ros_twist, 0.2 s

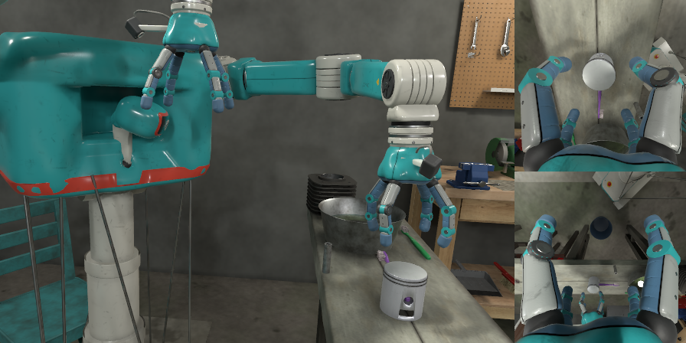R 355 13 303, 0 -1 -100, 0 100 -1, 126, tips 0 -73 123, 72 0 123, 0 72 123, -72 0 123. L 619 222 130, 10 -2 -99, 0 -100 2, 95, tips 0 54 123, 53 0 123, 0 -54 123, -54 0 123. Camera 888 -312 331, -74 64 -21, 65 76 4

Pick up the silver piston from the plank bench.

right_twist: {linear: {x: 0.000, y: 0.000, z: 0.000}, angular: {x: 0.00, y: 0.00, z: 0.00}}
right_gripper: {position: 0.126}
right_thumb: {thumb_x: 0.000, thumb_y: 0.000, thumb_z: 0.000}
right_index: {index_x: 0.000, index_y: 0.000, index_z: 0.000}
right_middle: {middle_x: 0.000, middle_y: 0.000, middle_z: 0.000}
right_ring: {ring_x: 0.000, ring_y: 0.000, ring_z: 0.000}
left_twist: {linear: {x: 0.005, y: 0.005, z: -0.056}, angular: {x: 0.00, y: 0.00, z: 0.00}}
left_gripper: {position: 0.087}
left_thumb: {thumb_x: 0.000, thumb_y: -0.042, thumb_z: 0.000}
left_index: {index_x: -0.025, index_y: 0.000, index_z: 0.001}
left_middle: {middle_x: 0.000, middle_y: 0.025, middle_z: 0.001}
left_ring: {ring_x: 0.025, ring_y: 0.000, ring_z: 0.001}
